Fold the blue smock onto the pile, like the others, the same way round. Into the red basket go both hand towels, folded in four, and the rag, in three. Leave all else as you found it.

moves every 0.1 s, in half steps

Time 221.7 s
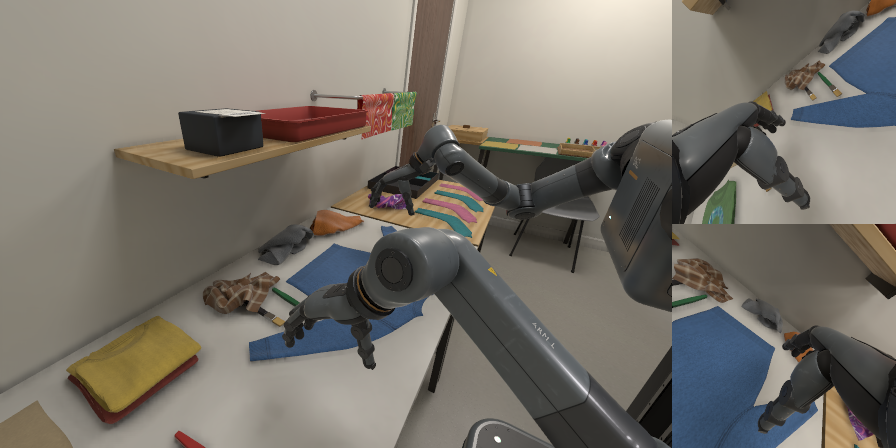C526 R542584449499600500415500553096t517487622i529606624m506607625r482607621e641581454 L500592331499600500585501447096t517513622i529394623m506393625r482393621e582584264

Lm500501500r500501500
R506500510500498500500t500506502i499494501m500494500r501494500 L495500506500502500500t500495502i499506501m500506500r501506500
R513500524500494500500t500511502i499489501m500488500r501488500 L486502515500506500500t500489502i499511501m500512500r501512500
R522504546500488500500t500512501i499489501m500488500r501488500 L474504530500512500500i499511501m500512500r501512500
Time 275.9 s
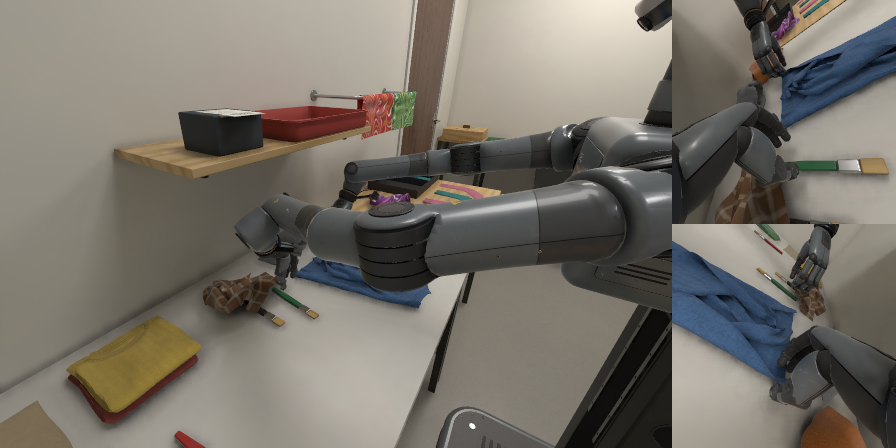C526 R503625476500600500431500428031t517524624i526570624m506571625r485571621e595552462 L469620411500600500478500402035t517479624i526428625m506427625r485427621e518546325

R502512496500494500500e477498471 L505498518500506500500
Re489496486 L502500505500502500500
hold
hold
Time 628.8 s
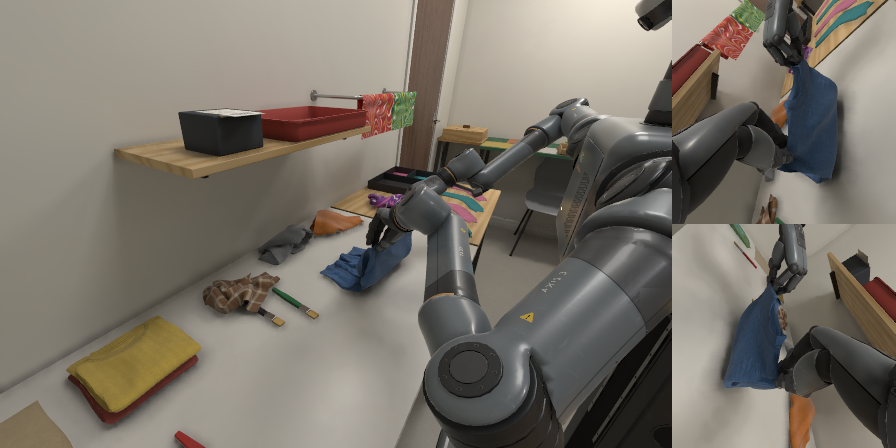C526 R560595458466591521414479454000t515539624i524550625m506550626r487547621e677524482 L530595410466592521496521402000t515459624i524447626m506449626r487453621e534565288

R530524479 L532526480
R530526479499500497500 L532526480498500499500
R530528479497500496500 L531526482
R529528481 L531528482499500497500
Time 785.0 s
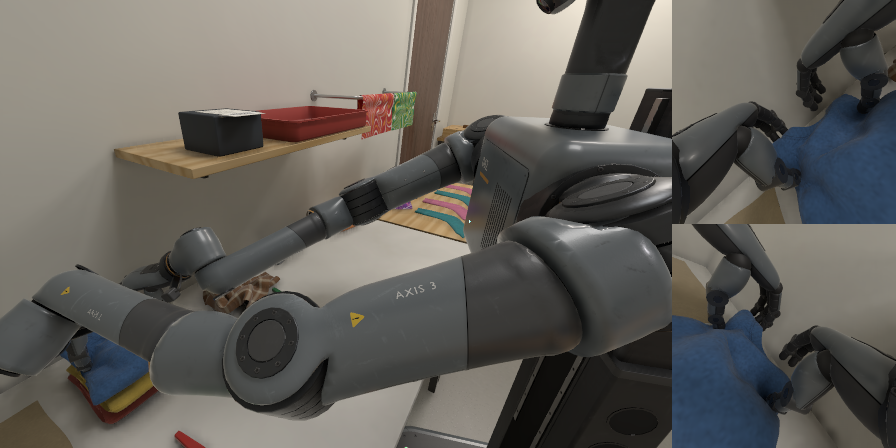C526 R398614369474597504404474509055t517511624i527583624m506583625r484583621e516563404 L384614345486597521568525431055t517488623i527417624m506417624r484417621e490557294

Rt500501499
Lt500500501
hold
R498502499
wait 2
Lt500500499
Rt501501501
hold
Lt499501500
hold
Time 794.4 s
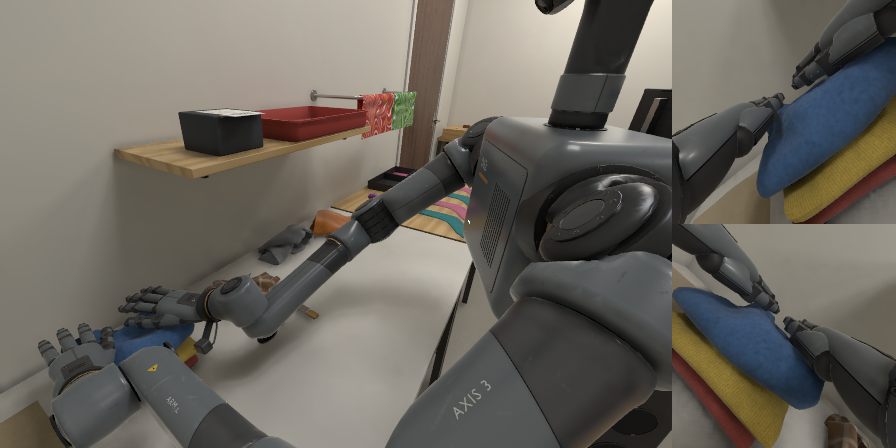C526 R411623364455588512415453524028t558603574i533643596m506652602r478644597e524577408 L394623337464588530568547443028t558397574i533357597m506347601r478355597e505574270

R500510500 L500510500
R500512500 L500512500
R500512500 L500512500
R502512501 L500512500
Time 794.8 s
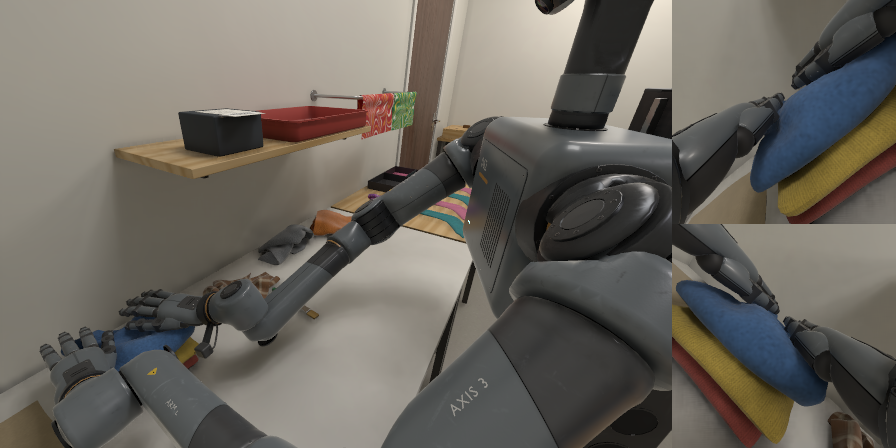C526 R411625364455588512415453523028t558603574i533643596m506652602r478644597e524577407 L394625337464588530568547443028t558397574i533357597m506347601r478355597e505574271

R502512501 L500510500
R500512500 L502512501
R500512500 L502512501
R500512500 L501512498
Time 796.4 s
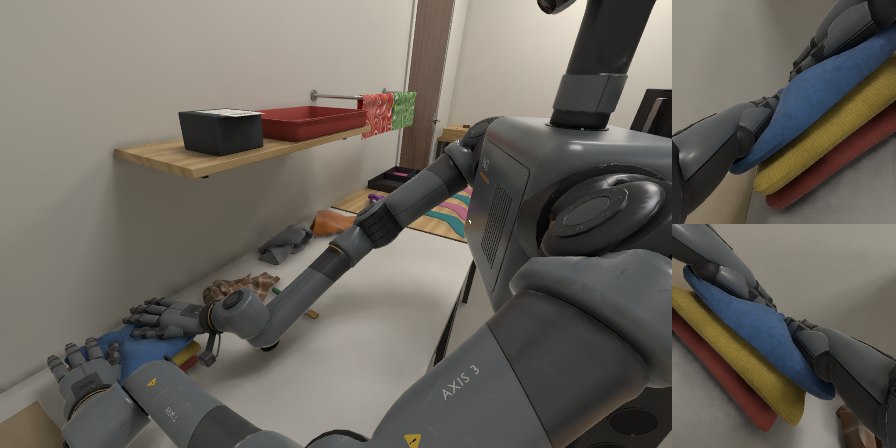C526 R412630364455589512415454524027t556603574i533643596m506652602r478644597e525578404 L394632337463588530568547444029t559397574i533357596m506347601r478355597e504574273

Rt499501500 L498514499
Rt498501500
R497512501 L498514499t497499500i500501500
R497514501t497501500 L499516497t495498500i500500499
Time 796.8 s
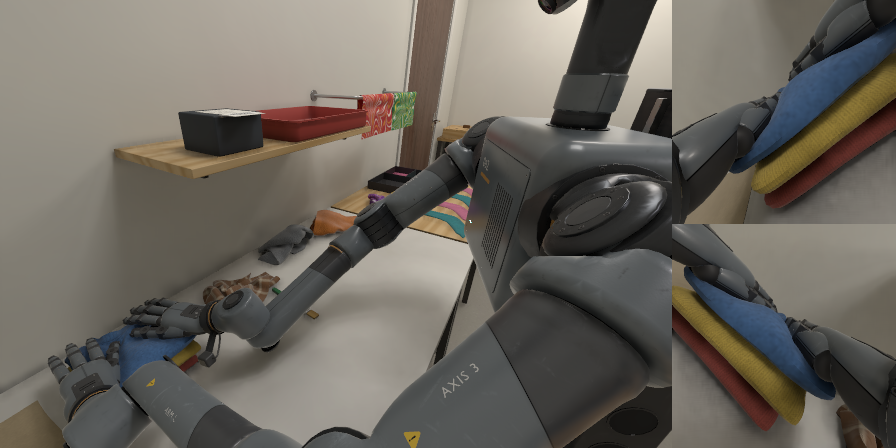C526 R412631363455589512415454524027t555604574i533643596m506652602r478644597e525578404 L394633338463588530568548444028t559397574i533357596m506347601r478355597e503573273

Rt497501500 Lt496499500i500501500
Rt497501500 Lt500500501
L498516499t500500501
R498514504t499500501 L498518499t501501501
Li500500501
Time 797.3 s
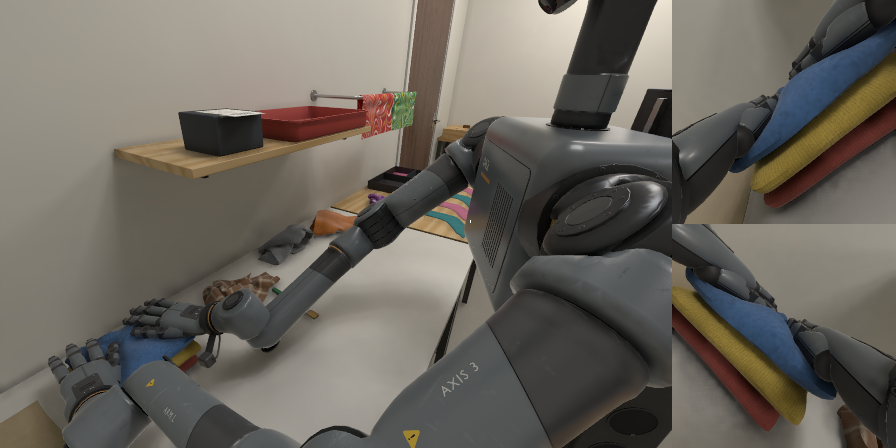C526 R412631363455589511415454524026t552605574i533643596m506652602r478644597e525578404 L394633338463588530568548444028t558397574i533358596m506347601r478355597e503573273

Rt501499501 Lt501500500
Rt502499500 Lt499500500
Rt502499500
Rt503499500 Lt497499501
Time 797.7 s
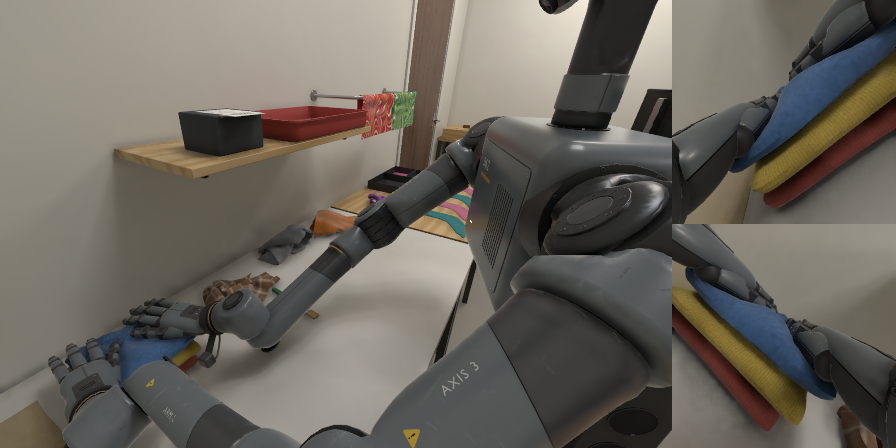C526 R412631363455589512415454524026t553604574i533643596m506652602r478644597e525578404 L394633338463588530568548444029t560397574i533357596m506347601r478355597e503573273

Rt502499500 Lt498499501
hold
Lt500501500
Rt500499500 Lt498500500
Rt499500500
Rt498501500 Lt497499500
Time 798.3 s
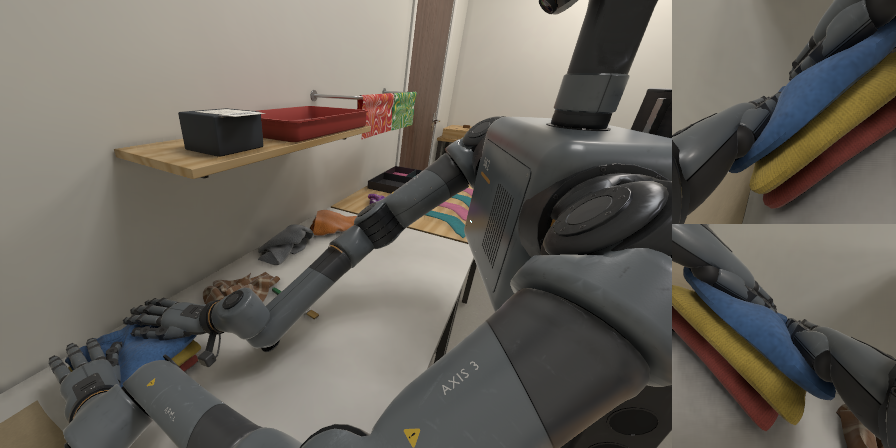C526 R412631364455589511415454524027t553604574i533643596m506652602r478644597e525578404 L394633338463588530568548444030t560398574i533357596m506347601r478355597e503573273

Rt498501500 Lt495498500
hold
Rt499500500 Lt499501500
Rt501500500 Lt501501500
Rt501500500
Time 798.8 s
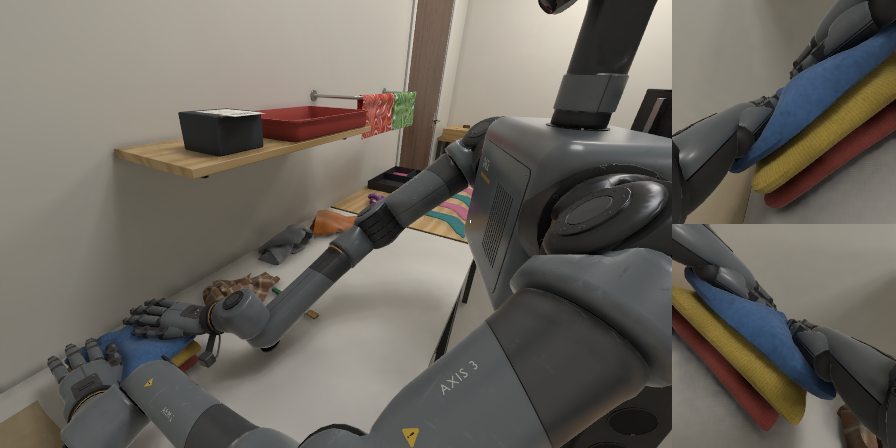C526 R412631363455589511415454524026t552605574i533643596m506652602r478644597e525578404 L394633338464588530568547444028t554396574i533357596m506347601r478355597e503573273

Lt503501500
Lt504501501
hold
hold
Lt502501500
Lt502501500
hold
Lt503501500
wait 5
Rt500500501
hold
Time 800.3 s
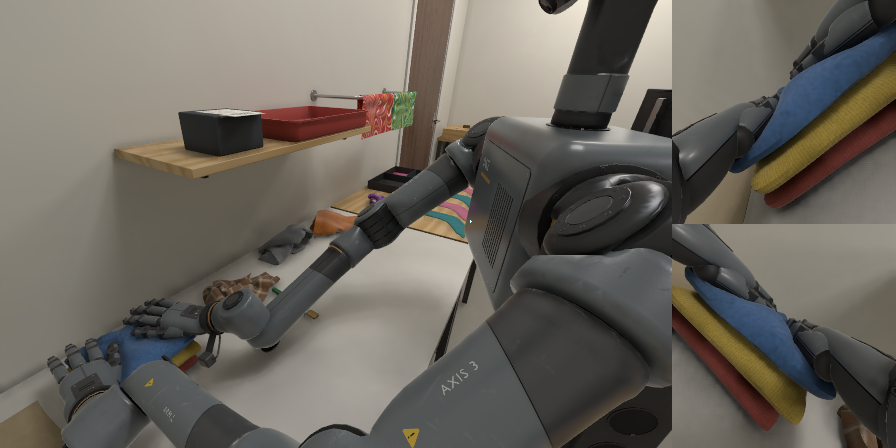C526 R412631363455589511415454524026t552605574i533643596m506652602r478644597e525578404 L394633337464588530568547444028t558397574i533357596m506347601r478355597e503573273

Rt501499501
hold
Rt501499500
Rt501500500
Rt502499500
hold
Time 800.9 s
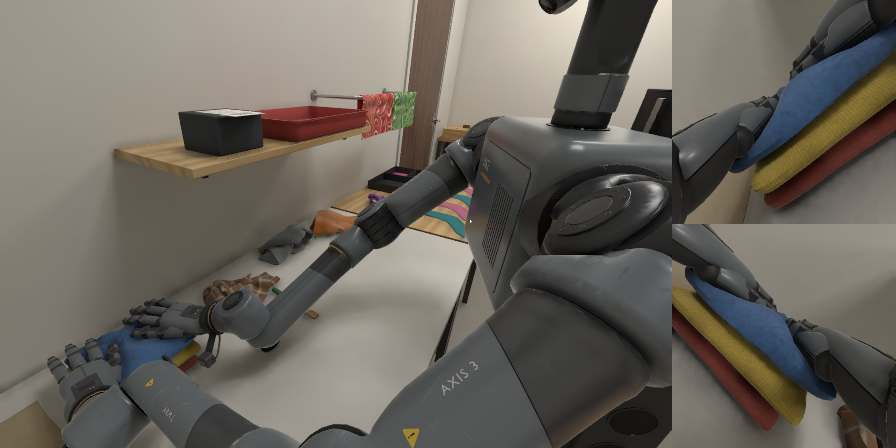C526 R412631363455589511415454524027t554604574i533643596m506652602r478644597e525578404 L394633337464588530568547444028t558397574i533357596m506347601r478355597e503573273

Rt500500499
Rt501500499
Rt500500499
Rt499500500
hold
Rt501500501
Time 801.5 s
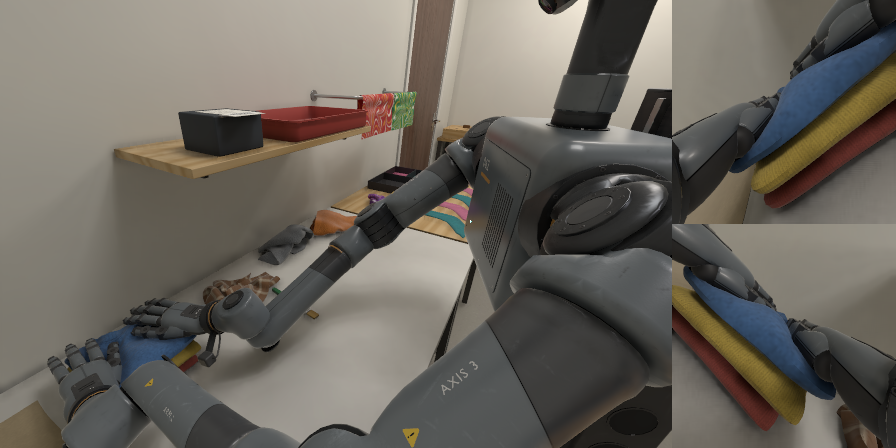C526 R412631364455589511415454524026t552605573i533643596m506652602r478644597e525578404 L394633338464588530568547444028t558397574i533357596m506347601r478355597e503573273

R499514502502500496500 L501518498496500498500
R501514503501502494500 L502518496494500495500
R503512504501502494500 L502516496493502492500t501501500
R503512504500500491500t499500500 L502516496492502494500
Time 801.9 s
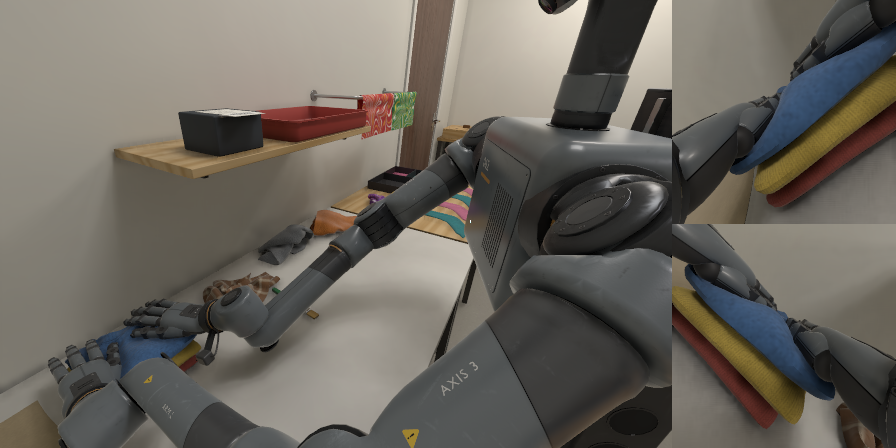C526 R413631363459591511413458525026t554605574i533643596m506652602r478644597e525578404 L395633337467590528569543442028t557397574i533357596m506347601r478355597e503573273

R500512504498500490500 L503516495492500494500
R502512505498500490500 L504518496493500492500t500500501m500501501
R503510504500500491500t501499500 L504518496493500492500t499500501
R502512505500500491500 L503518495492500494500
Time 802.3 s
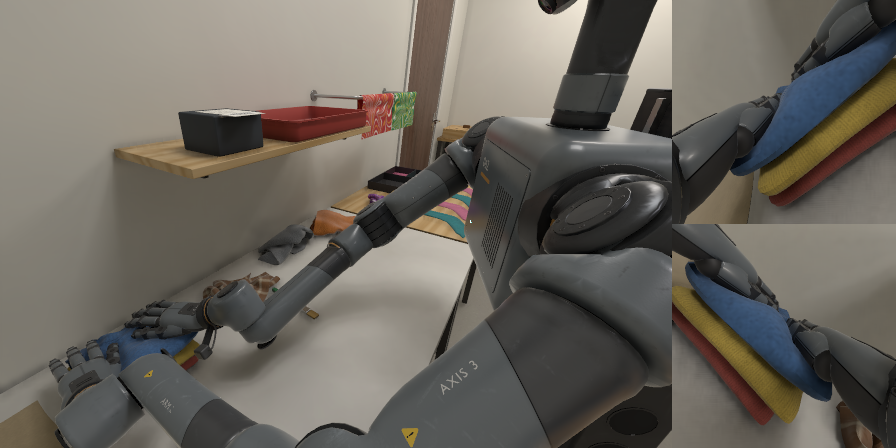C526 R414631363466594509410465525027t553604574i533643596m506652602r478644597e525577404 L395633337470592525571539441028t556397574i533356595m506347601r478355597e503572273

R501512503499500493500t500499500i500500501 L501518494t498500500i500502502
Rt499500500 L501518494496500496500t499499500
R498514504 L501520494t498499500i500502503
Ri500498503 L501520494495500497500i500503504
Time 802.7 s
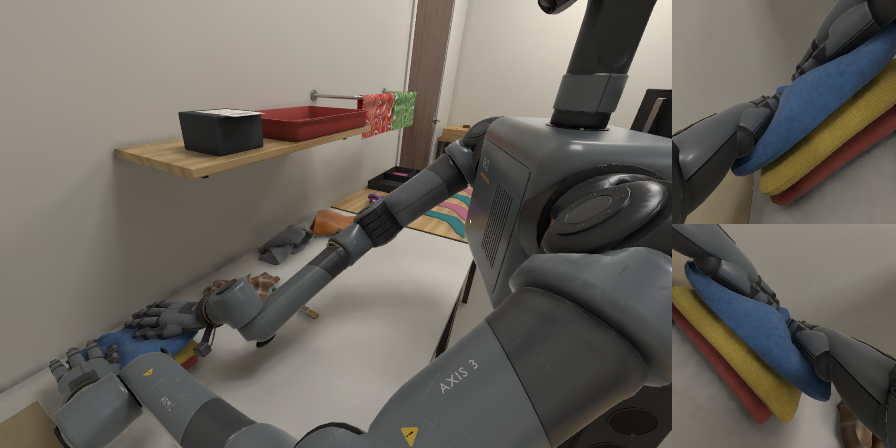C526 R414631363468594508409467525028t553604574i534644595m506653601r478644597e525577404 L395633337471593525571538441028t556396574i534356594m506347601r478355597e502572273

R499514502t501500500
R499516502i500497503 L500520496
Li499504504
Li499504505
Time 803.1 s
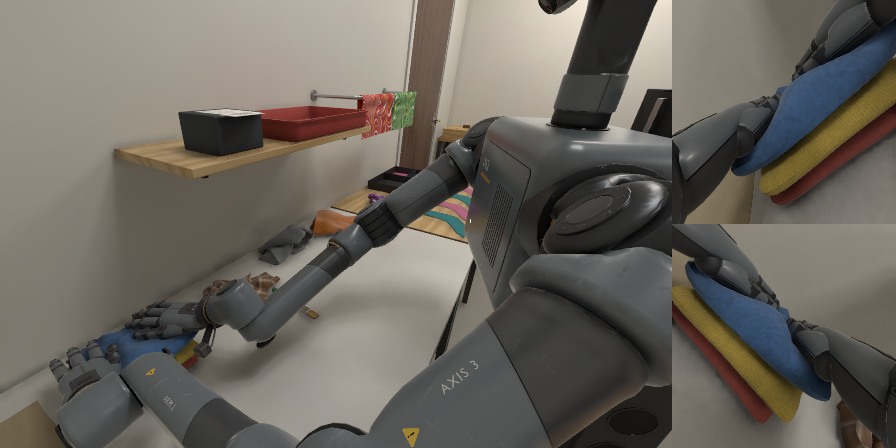C526 R414632363468594508409467525027t553604574i533644596m506653601r478644597e525577404 L395633337471593524571538441028t556396574i533356595m506347601r478355597e503573273

R500516504
Lm500501501
Rm500500501 Li499505505
Ri500497503 L500522496
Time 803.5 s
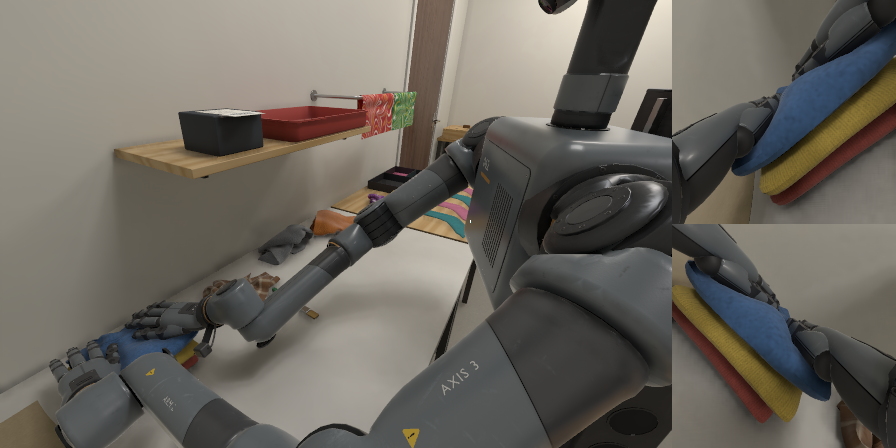C526 R414632363468594508409467525028t553604574i533644595m506654601r478644597e525577404 L395633337471592524571538441028t556396574i533356596m506347602r478355597e503573273

Lt499500500i499505505
Rm500500499
Rm500501499 Lt498500500
R499506502i500497504m500500499 L501512494t499500500i499505506
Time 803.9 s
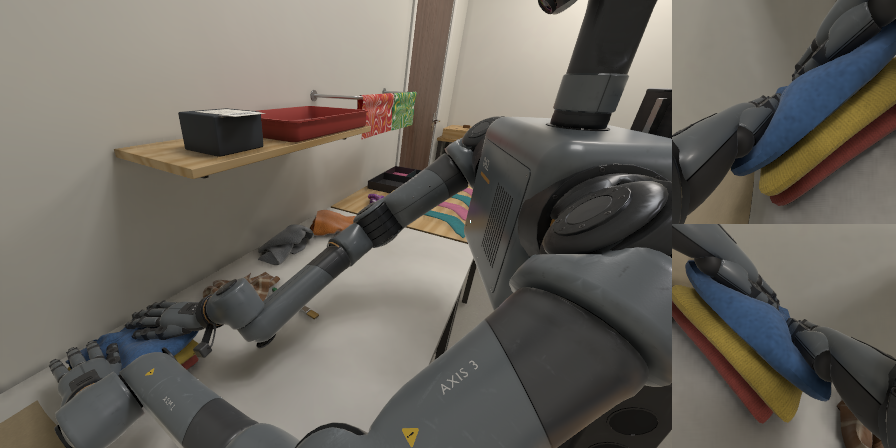C526 R414631363468594508409467525028t553604574i533643595m506655600r478644597e525577404 L395633337471593524571538441028t555396574i533357596m506347602r478355597e503573273

R499492502m500499501 L501498494
R498474504i500497504 L500480496494500495500t498499500
R499454502 L500458496t497499500
R504442500501500498500i500500499 L500442496496500496500t498499500
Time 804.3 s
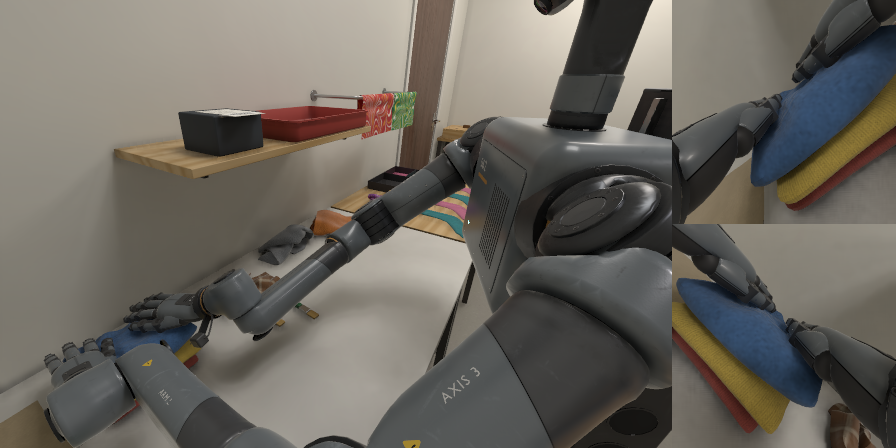C526 R414625363469595508409468525026t553604574i533640600m506653601r478644597e524577407 L396627336473594522572534440024t553395574i533361601m506348602r478355597e503571271

R510438498500498496500t502500500i500502498 L502436492496500496500t502500500i500499499m500499499
R520442496498496495500t504499500i500502497 L506438487496500494500t504501500i500497496
R529448496498496495500t502500500e502496532 L512446481496500494500i500496496
R538456496500496496500t502499500 L518450473496500496500t502501500i500497497
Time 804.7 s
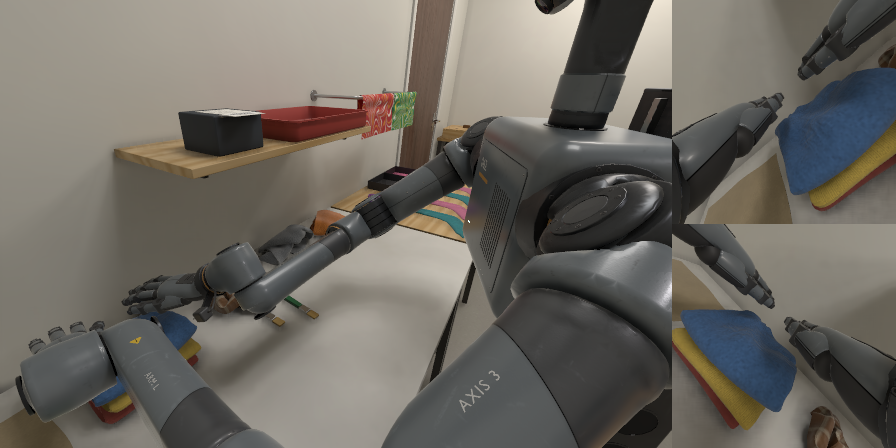C526 R419613363472596507407471523027t557604574i533642597m506653601r478644597e524576413 L397614332477596519573530439027t557396574i533358597m506347601r478355597e503566265

R544464493500494496500i500501499 L525454468496502496500
R551472492498492495500 L530460466496502494500
R555476492500492496500t501500500 L535464466498502495500
R556480494500492496500 L537470465497504496500
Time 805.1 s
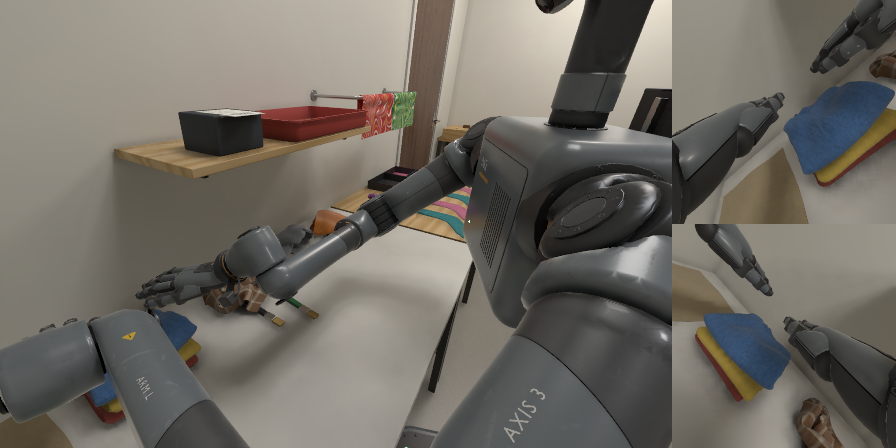C526 R430607361474596505405474518028t558603574i533643596m506653601r478644597e528579420 L404606325480597516573526437028t558397574i533357597m506347601r478355597e506561255

R555482492500492496500 L540474464497504496500
R557484493500492496500e516510526 L541474462497504496500
R557488493500492496500e516510526 L543478463496504494500
R559490493500492496500e521512521 L545482464
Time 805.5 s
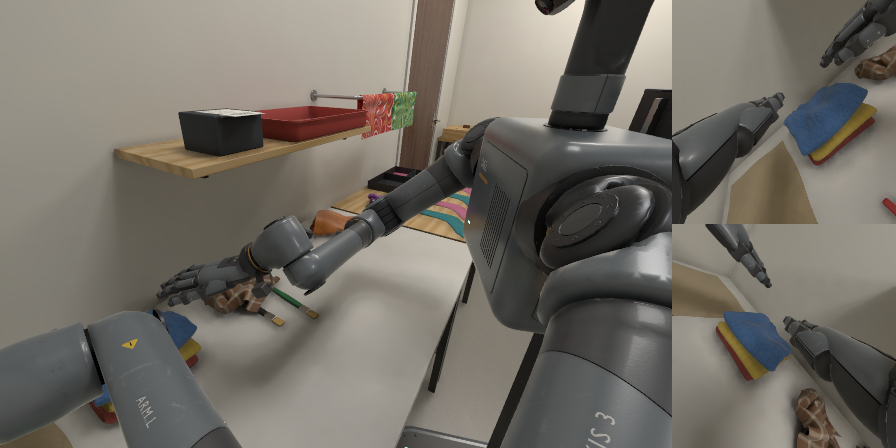C526 R443603359477597503404476512028t558603574i533643596m506653601r478644597e532582425 L413600317483598515572522434028t558397574i533357597m506347601r478355597e513556246

R559492493500494496500e522512518 L548486466497502496500
R559494493499494497500 L549488464497502496500
R559496493499494497500 L548492466497504496500
R551498496 L541494471497502496500
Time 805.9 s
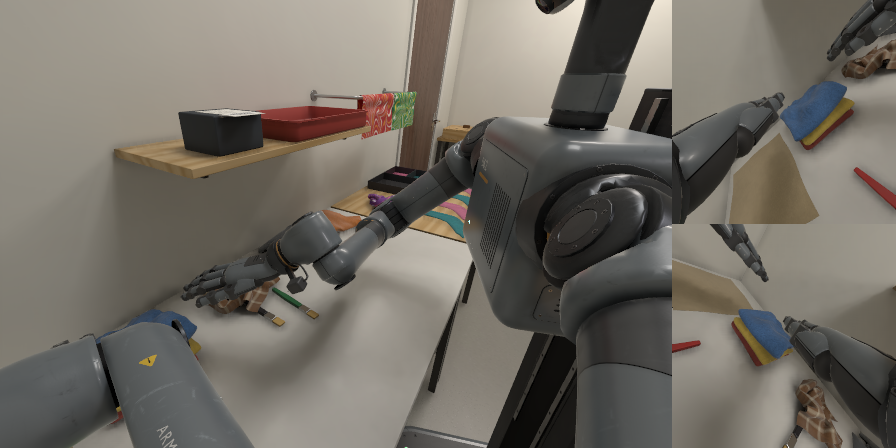C526 R456602358478598501403478508028t558603574i533643596m506653601r478644597e538585429 L424598309485598513571520433028t558397574i533357597m506347601r478355597e521550237

R538500499502496496500 L531498477499502497500
R521500497 L517500488
L506500496
R500500500498500499500
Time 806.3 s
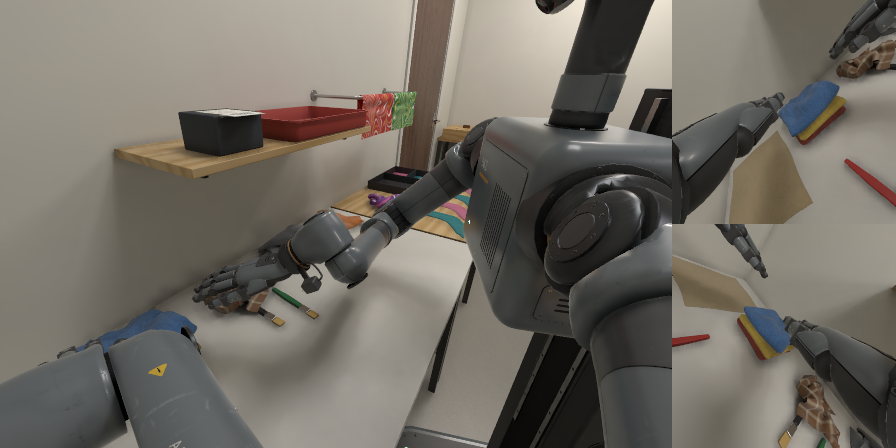C526 R459602357479598502402479506028t558603574i533643596m506653601r478644597e540586430 L427598307486598513571519432028t558397574i533357597m506347601r478355597e524546234

hold
R500500500
B500500505
B500500517
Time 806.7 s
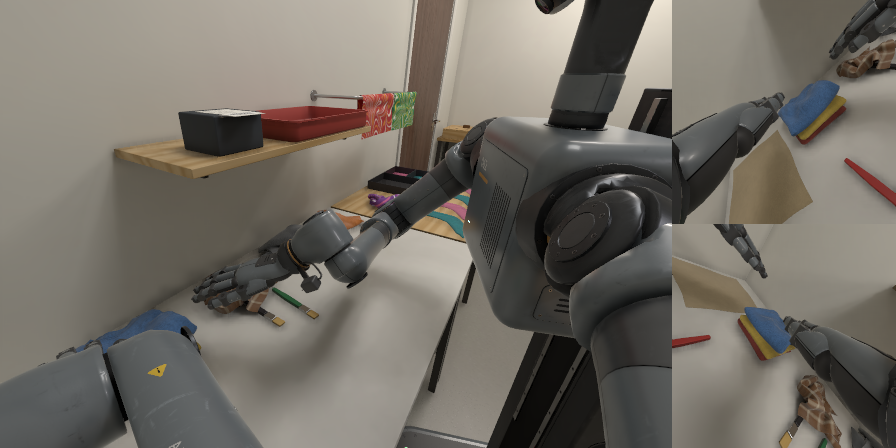C526 R459602357479598501402479505028t558603574i533643596m506653601r478644597e540586430 L428598306486598513572519433028t558397574i533357597m506347601r478355597e525546234

L499500497 B500500535
R500500496 L501500494 B500500551
B500500563
B500500569
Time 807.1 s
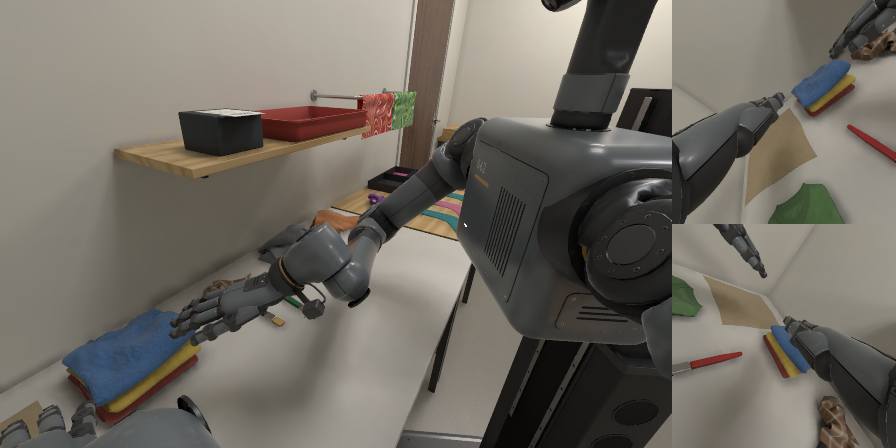C526 R459602336480598498403479490028t558603574i533643596m506653601r478644597e529586422 L436598280485598510581519445028t558397574i533357597m506347601r478355597e540546226

L503500499 B500500571
B500500569
B500500563
B500500554
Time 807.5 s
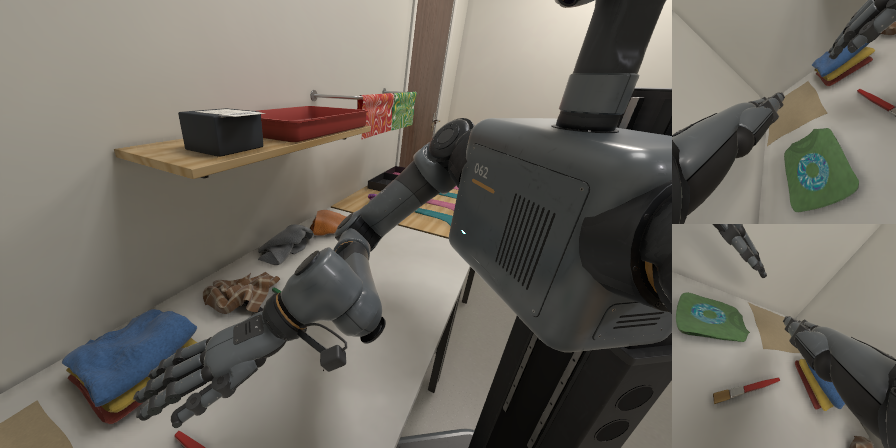C526 R464602310480598494406479471028t558603574i533643596m506653601r478644597e515586408 L452598251483598507590519462028t558397574i533357597m506347601r478355597e566546218

L499500502 B500500541
B500500525
R500500504 L496498504 B499500509
L496498504 B492500500
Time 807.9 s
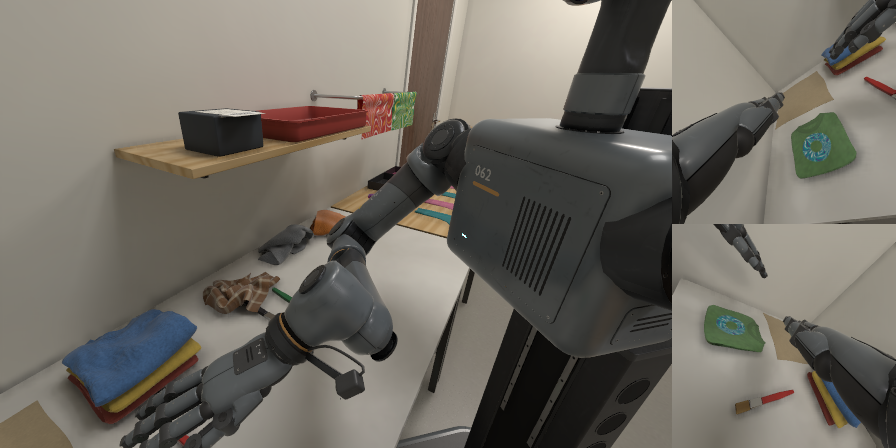C526 R467602302481598493409479465028t558603574i533643596m506653601r478644597e510586401 L459598242482598506593519468028t558397574i533357597m506347601r478355597e578546217

R498500504 L498500504 B481500498
B468500499
B457500500
L508494502500500500500 B447500500
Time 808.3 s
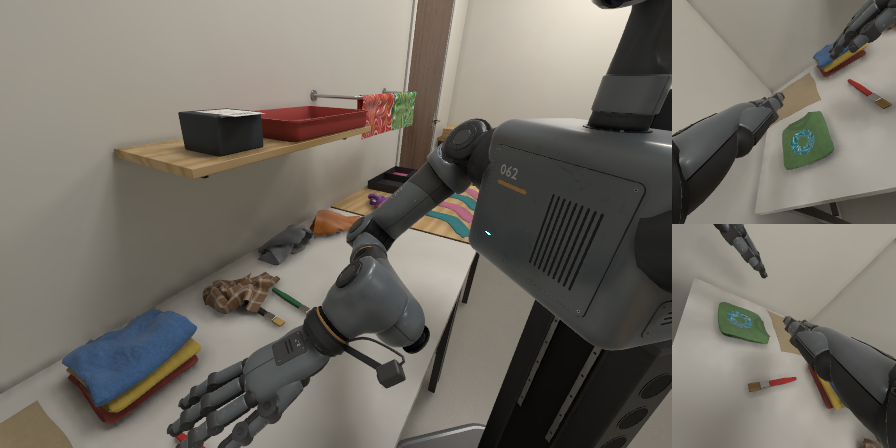C526 R481602305481598492408480465028t558603574i533643596m506653601r478644597e522586404 L473598246483598506593518467028t558397574i533357597m506347601r478355597e589546219

B441500500
B437500500
B436500500
B437500500
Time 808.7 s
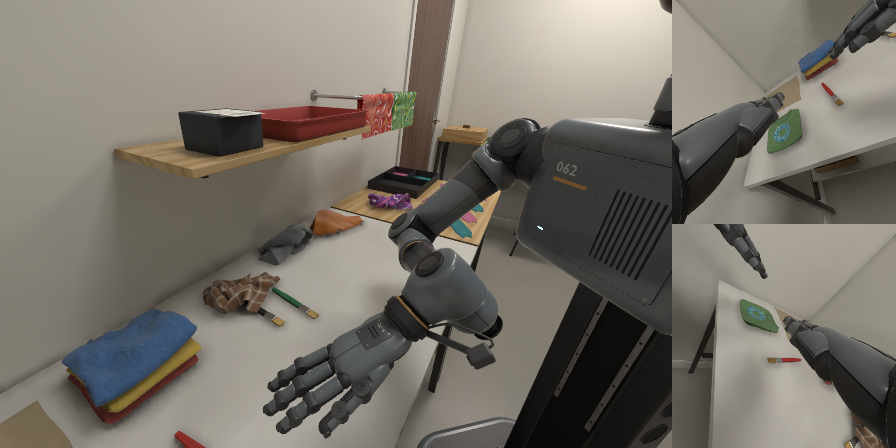C526 R508602311481598492408479465028t558603574i533643596m506653601r478644597e548586410 L500598252483598506593518467028t558397574i533357597m506347601r478355597e614546225

B442500500
B448500500
B458500500
B469500500
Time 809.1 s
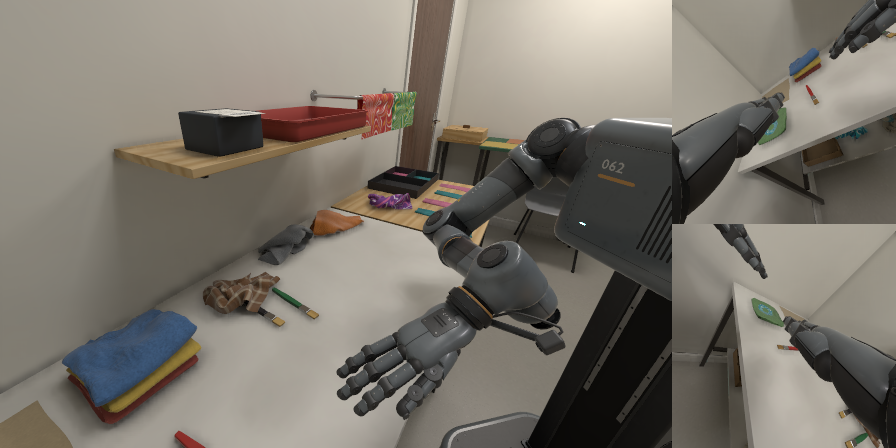C526 R529602316480598492409479465028t558603574i533643596m506653601r478644597e570586415 L521598256482598506593519467028t558397574i533357597m506347601r478355597e637546230

B481500500
B493500499
B501500493
B505500482
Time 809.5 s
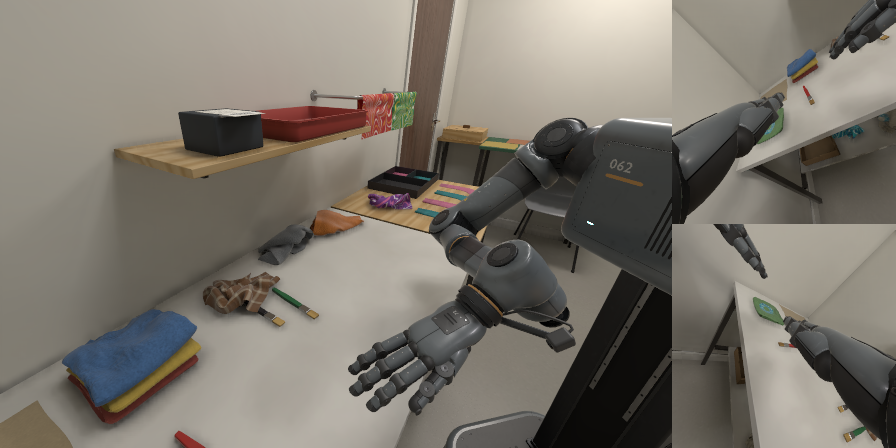C526 R531602317481598493408479466028t558603574i533643596m506653601r478644597e575586416 L522598258483598506592518466028t558397574i533357597m506347601r478355597e641546231

B506500468
R500498504 B507500456
L500498504 B509499446
R500500504 B511499439
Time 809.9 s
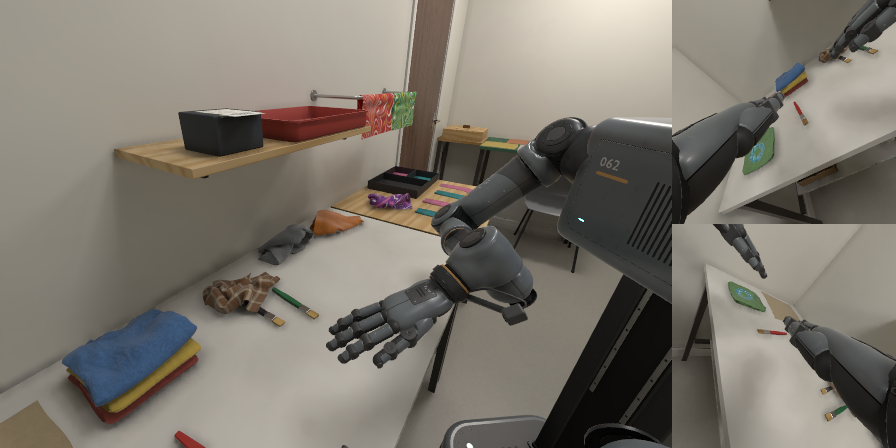C526 R523602335480598495404479479028t558603574i533643596m506653601r478644597e579586425 L506598277484598509587519454028t558397574i533357597m506347601r478355597e622546233

L496502503 B512499433
B513499428
L501498503 B514499423
R501500503 B514499421
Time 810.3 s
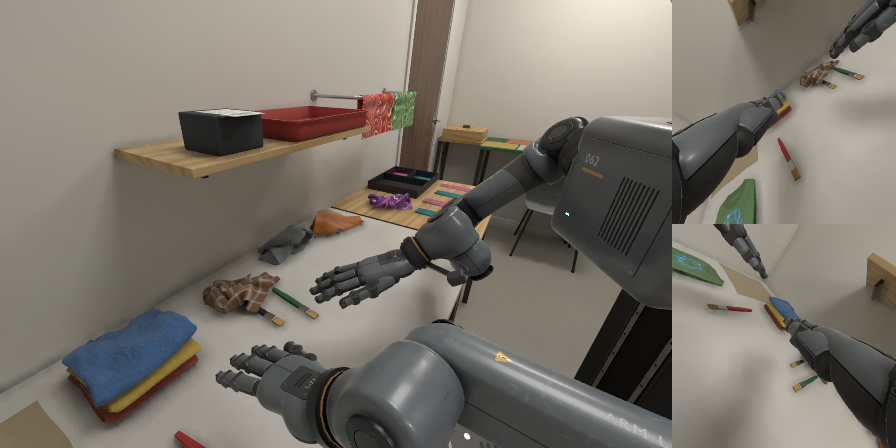C526 R514602364479598500402479501028t558603574i533643596m506653601r478644597e589586439 L485598312486598512575518436028t558397574i533357597m506347601r478355597e590547243

B514499421
L499500502 B514499423
L500500500 B513499426
B512499432
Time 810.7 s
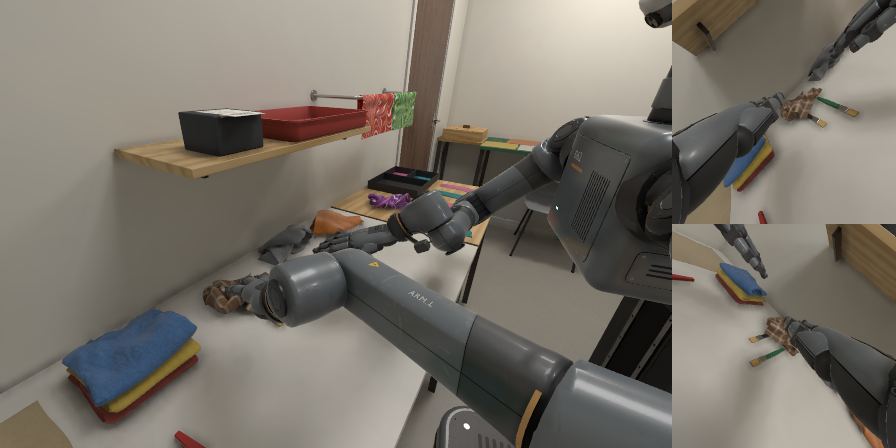C526 R513603395480598504405480523028t558603574i533643596m506653601r478644597e603586452 L472598351490598515558518421028t558397574i533357597m506347601r478355597e559547260

B511499440
B510499449
R501498498 L501498498 B508499458
B506499469
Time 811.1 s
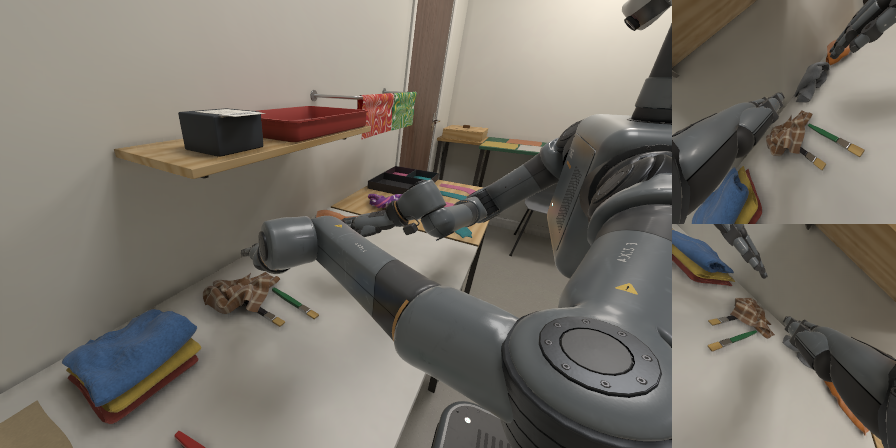C526 R516602416481598507409479537028t558603574i533643596m506653601r478644597e614586459 L469598378492598516546518413028t558397574i533357597m506347601r478355597e539547277

R500498496 L502500496 B503500480
L503500495
L501498494
hold
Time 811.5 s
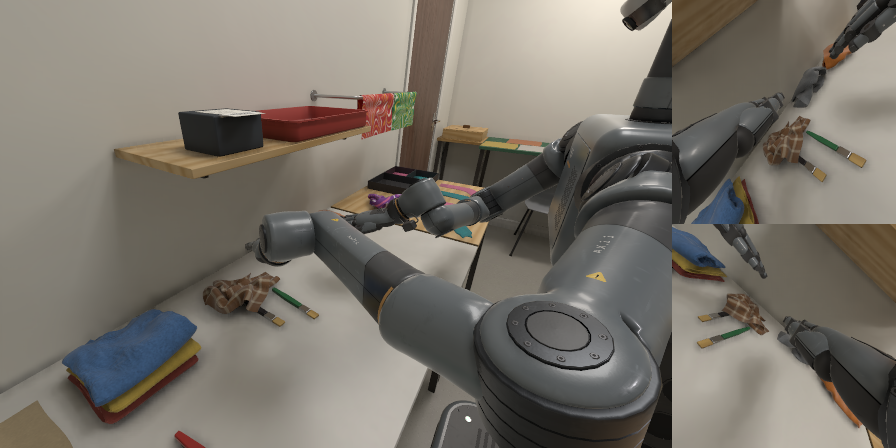C526 R517602418481598508410479539028t558603574i533643596m506653601r478644597e617586460 L469598381492598516544518412028t558397574i533357597m506347601r478355597e536546280

R498500499
hold
hold
hold
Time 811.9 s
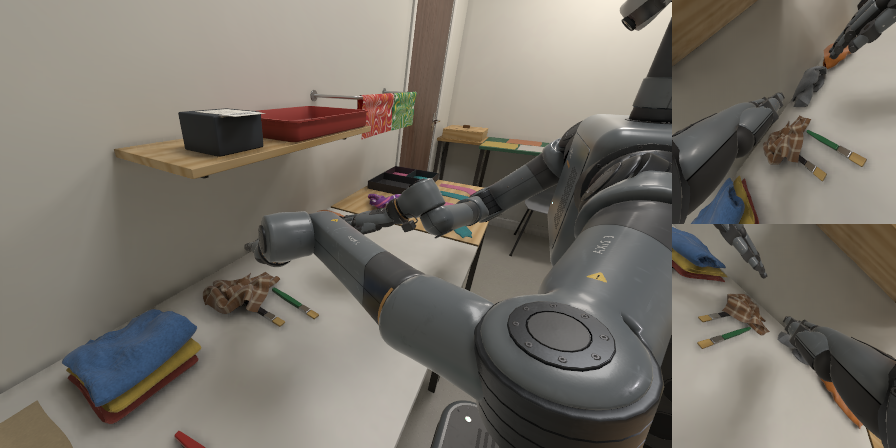C526 R516602418481598508410479539028t558603574i533643596m506653601r478644597e617586459 L469598381492598516544518412028t558397574i533357597m506347601r478355597e536546280

hold
Lt509506503i499504504m500502502
Lt522530518i498514514m500511510r500504504
Lt516560537i497525521m500525518r502515513
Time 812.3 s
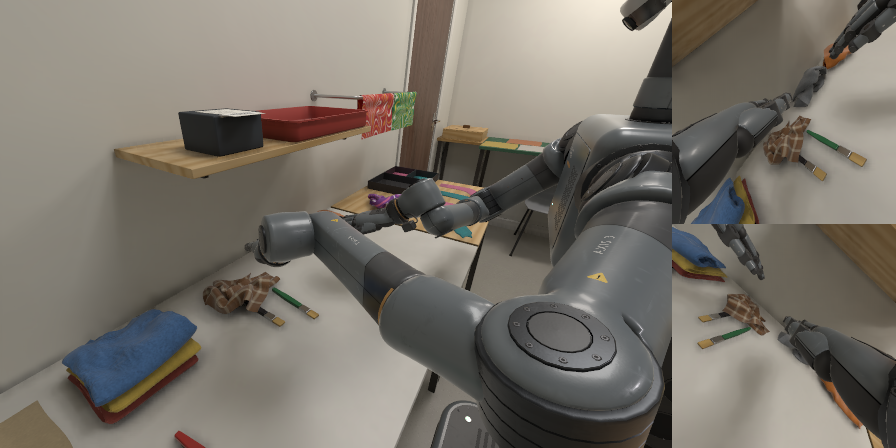C526 R516602418481598508410479539028t558603574i533643596m506653601r478644597e617586459 L469598381492598516544518412036t573412583i532365605m506354608r478358600e536546280

Lt485584545i497526519m500538519r502523517
Lt443585533i497524514m500529513r503525516
Lt447560514m500520506r502518510
Lt462533500m500510502r502515507
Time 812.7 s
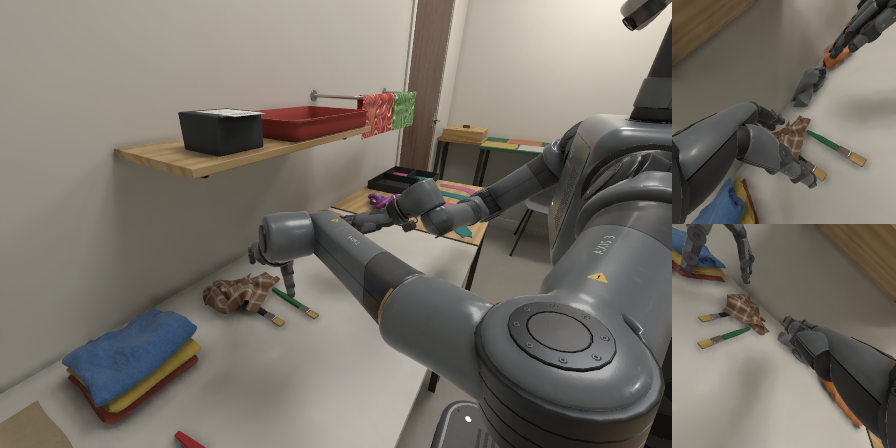C526 R516602418481598508410479539028t558603574i533643596m506653601r478644597e617586459 L469598381492598516544518412096t528503625i529393623m506389624r481385618e536546280

Lt485515497
Lt493506498m500502500
Rt509494503i499496505m500498502 Lt497503499
Rt522470519i498486515m500489510r501496505
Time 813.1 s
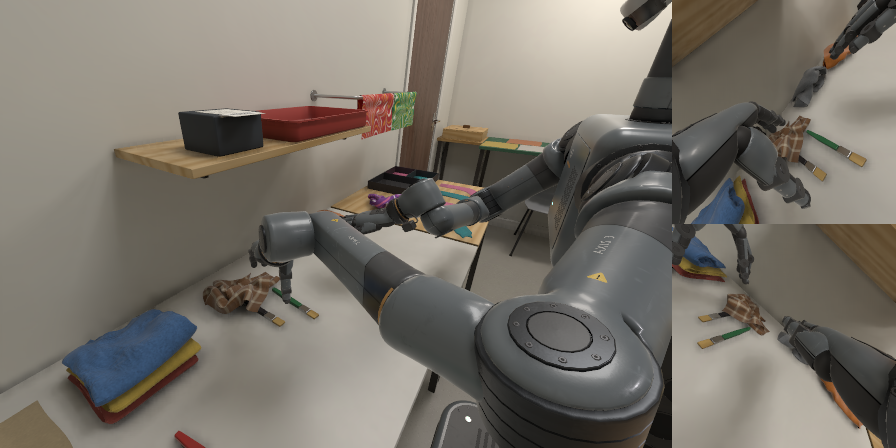C526 R516602418481598508410479539029t563600575i533641599m506652603r478644597e617586459 L469598381492598516544518412096t518513622i529394623m506393625r482392621e536546280

Rt516440537i497476521m500475518r502485513
Rt484416546i497470521m500465518r502478518
Rt443415533i497477514m500470513r503474517
Rt447443515i498486507m500480506r502481510
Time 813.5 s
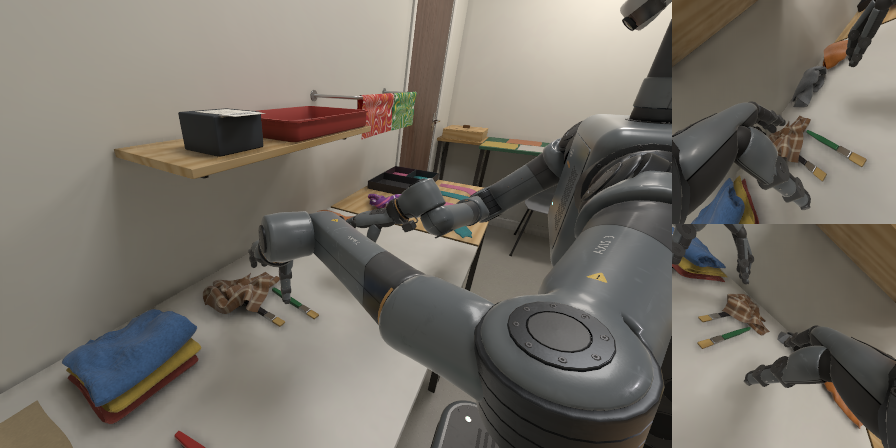C526 R516602418481598508410479539086t543510626i529610622m506615623r481618617e617586459 L469598381492598516544518412096t517513622i529394623m506393625r482393621e536546280

Rt467466499m500489502r502484506
Rt487484496
Rt492492497
Rt494497499r500499501 B509500500
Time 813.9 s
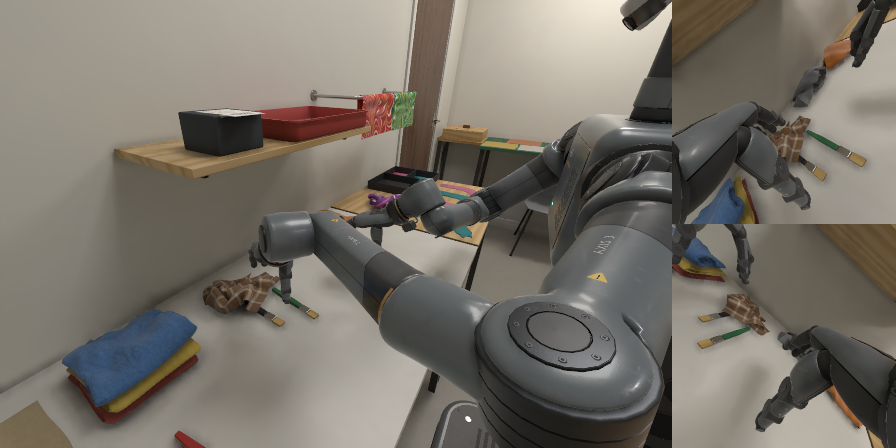C526 R516602418481598508410479539096t519487622i529606623m506607624r482607621e617586459 L469598381492598516544518412096t517513622i529394623m506393625r482393621e536546280

B523500500
B535500501
B536500501
B527500501
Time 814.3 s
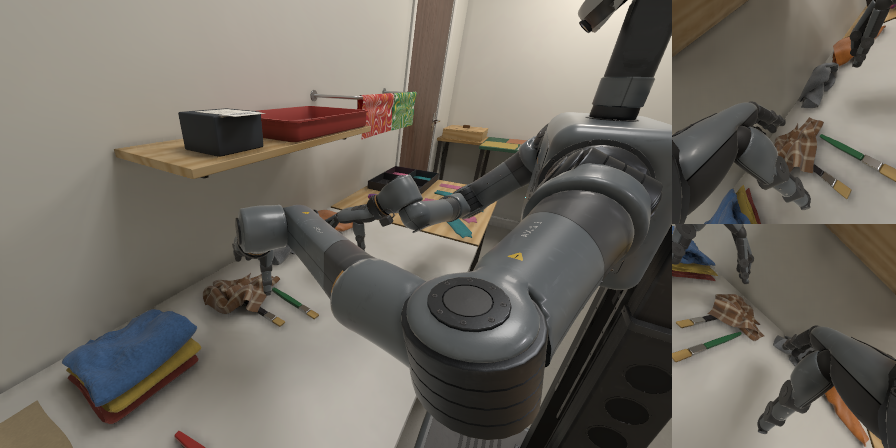C526 R504603426481598508410480539096t517487622i529606623m506607624r482607621e606586466 L456599389492598516544518412096t517513622i529394623m506393625r482393621e526546287

hold
hold
hold
hold
